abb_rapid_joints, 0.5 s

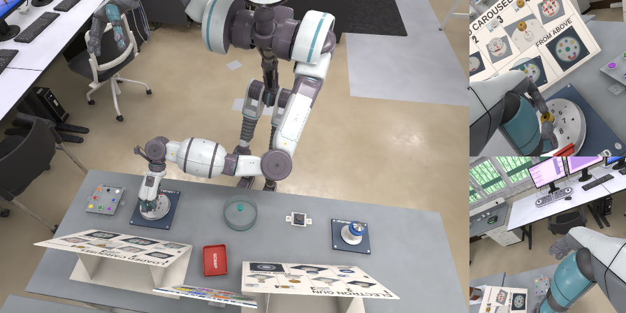R joints 33 124 20 135 -86 82 -17, 507 -363 593, 73 23 -64, 1 -94 -33, 119, tips 21 -14 152, 30 130 154, 6 130 155. L joints 75 4 -74 87 16 -96 82, 724 -199 48, 5 1 -100, -98 -21 -6, 7, tips 26 -39 133, 27 -77 134, 9 -56 79. Torso joints 514. Camera 1058 344 1104, -53 -26 -81, -42 91 -2
T_ROB_R: MoveAbsJ [33.3,123.8,19.6,135.1,-86.3,81.5,-17.1], vmax, fine, tool0;
T_ROB_R: g_MoveTo 119.0;
T_ROB_R: Set_thumb [21.3,-13.6,151.9];
T_ROB_R: Set_index [29.9,129.6,153.6];
T_ROB_R: Set_middle [5.8,130.2,154.5];
T_ROB_L: MoveAbsJ [75.3,4.0,-74.1,86.6,15.6,-95.5,81.9], vmax, fine, tool0;
T_ROB_L: g_MoveTo 7.0;
T_ROB_L: Set_thumb [25.7,-39.3,132.6];
T_ROB_L: Set_index [26.8,-77.2,134.5];
T_ROB_L: Set_middle [8.6,-56.0,78.8];
Set_torso [513.6];

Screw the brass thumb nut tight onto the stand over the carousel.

T_ROB_R: MoveAbsJ [33.2,123.7,19.5,135.1,-86.4,81.5,-17.1], vmax, fine, tool0;
T_ROB_R: Set_thumb [21.2,-13.5,151.9];
T_ROB_R: Set_middle [5.7,130.2,154.5];
T_ROB_L: MoveAbsJ [76.8,9.9,-75.7,90.4,23.1,-78.9,64.4], vmax, fine, tool0;
T_ROB_L: g_MoveTo 0.0;
T_ROB_L: Set_thumb [26.6,-49.4,128.5];
T_ROB_L: Set_index [28.4,-67.9,130.1];
T_ROB_L: Set_middle [8.7,-56.1,78.8];
